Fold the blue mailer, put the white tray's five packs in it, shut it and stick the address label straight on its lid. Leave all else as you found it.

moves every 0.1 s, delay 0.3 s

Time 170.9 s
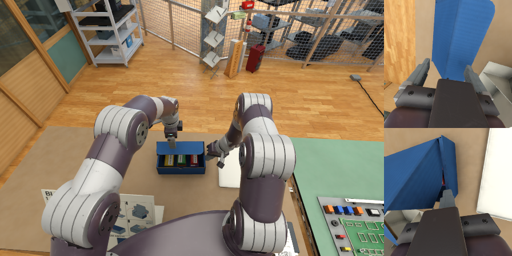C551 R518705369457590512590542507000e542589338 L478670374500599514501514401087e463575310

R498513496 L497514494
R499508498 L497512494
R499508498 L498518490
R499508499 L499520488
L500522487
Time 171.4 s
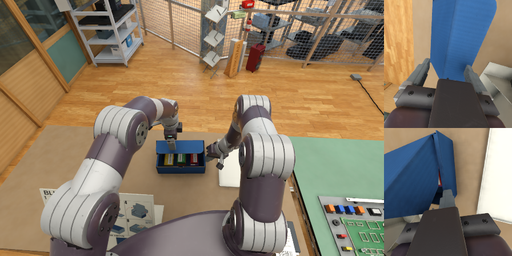C551 R518709368457590513590542506000e541592339 L478673373500599514500514401087e463576310

L499522489
L499520495
L499519499
L500518502
L500517503
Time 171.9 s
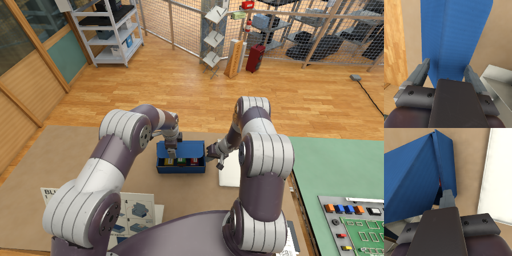C550 R518709369456589513590543506000e542593340 L478684369500599514500514401087e464580312

L500516505
L500515508500500500500
L500515510
R500507499500500498500 L500515511499500500500
L500515511
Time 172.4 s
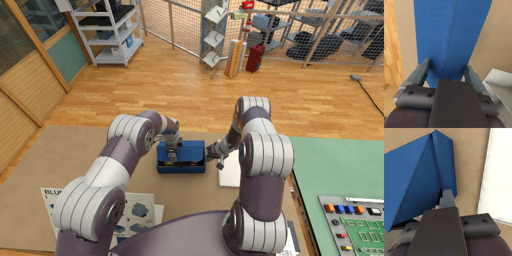C550 R518709369456589513590543506000e542593340 L478693371500599513500513401087e465588315

L500515510499500500500
L500516503497500500500
L499516497496500500497
L499512496496500500509
hold
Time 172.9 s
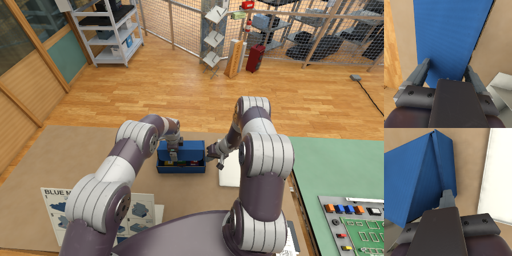C550 R518709370456589513590543506000e542593341 L478700375500599510500510401087e465597319

hold
hold
hold
L500507496
L500510492498500500507
L500511488
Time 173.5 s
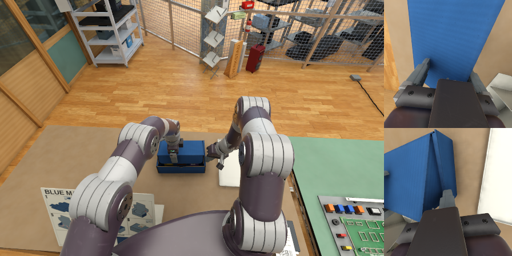C550 R518709370456589513590543506000e542593341 L478702375500600508500508400087e465599320

L500510486
L500514486
L500516490
L499517494
L499515496
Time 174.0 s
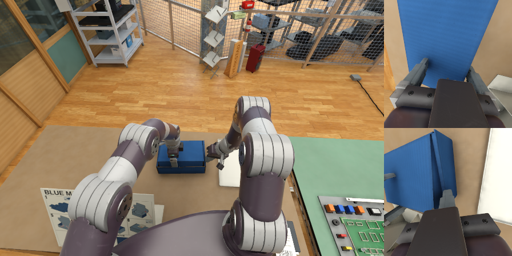C550 R518709369456589512590543506000e542593340 L478707370500600508501508400094e465600319

L499510497
L500508497
hold
hold
R518491492498501494500 L500485496
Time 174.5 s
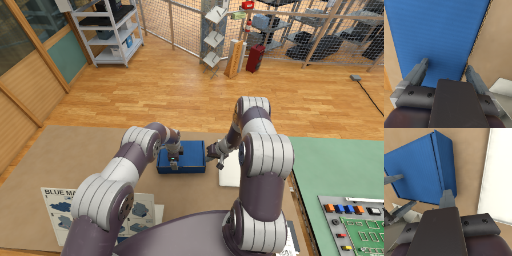C550 R518709370456589513590543506000e542593341 L478711370500600509500509400094e465603320

R538476485496502488510 L497466494497500500493
R554473479494504482506 L484463495500497501500
R559482473492506478500 L470477492501493501492
R547491477493505480506 L469489493501493501500
R530495485495503486500 L476496496500495500500
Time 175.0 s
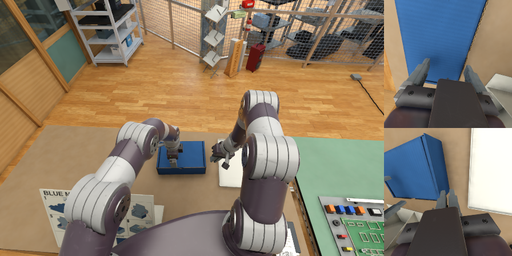C551 R531702363470595509595530501002e546582335 L475701367499600509502509400087e463593315

R521497490496502490500 L483500499500496500500
R521498490496502491500 L485500499501497501500
R521498489497502491500 L485499498501497501500
R519497488497502492500 L485498497501497501500
R519497492500503493504 L483499496501496501491
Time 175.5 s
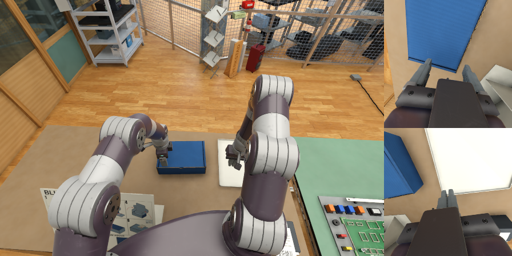C551 R550699356495600500600505493005e550575339 L463699366498599510511511401078e457589315

R520498499504504494500 L482499496502496500500
R521499506508505495500 L482499497502496500500
R521499507510505496500 L482499498501496501500
R522499505510505496500 L483500498501496501500
R522499505510505496506 L482499498501496501492
